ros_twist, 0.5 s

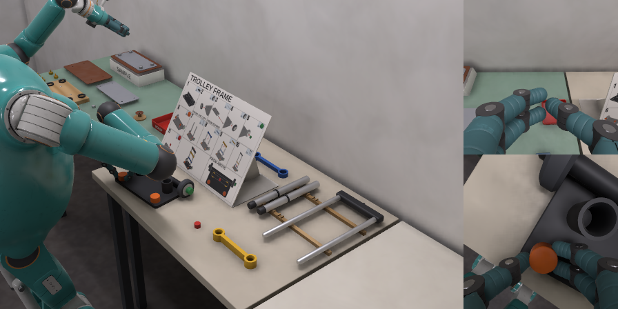R 323 11 789, 10 6 -99, 62 -79 1, 21, tips 0 -18 145, 12 20 146, -12 19 145. L 542 298 1140, 77 -9 -63, -11 -99 1, 0, tips 0 14 144, 12 -1 146, -12 -1 145. Base. Camera -416 -1443 1823, 54 66 -52, 77 -64 -1

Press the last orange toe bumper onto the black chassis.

right_twist: {linear: {x: 0.000, y: 0.000, z: 0.012}, angular: {x: 0.00, y: 0.00, z: 0.00}}
right_gripper: {position: 0.006}
right_thumb: {thumb_x: 0.000, thumb_y: 0.000, thumb_z: 0.000}
right_index: {index_x: 0.000, index_y: 0.000, index_z: 0.000}
right_middle: {middle_x: 0.000, middle_y: 0.000, middle_z: 0.000}
left_twist: {linear: {x: 0.000, y: 0.000, z: 0.000}, angular: {x: 0.00, y: 0.00, z: 0.00}}
left_gripper: {position: 0.000}
left_thumb: {thumb_x: 0.000, thumb_y: 0.002, thumb_z: 0.003}
left_index: {index_x: 0.000, index_y: -0.001, index_z: 0.001}
left_middle: {middle_x: 0.000, middle_y: -0.001, middle_z: 0.002}
cmd_vel: {linear: {x: 0.000, y: 0.000}, angular: {z: 0.000}}
